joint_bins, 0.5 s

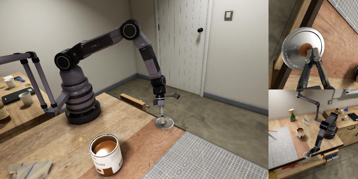R joints 6 67 96 111 -32 57, 450 -147 891, 1 -50 -87, 2 -87 50, 0. Camera 373 -790 1418, -6 88 -46, 99 1 -11

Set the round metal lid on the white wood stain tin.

128 120 132 134 127 121 1
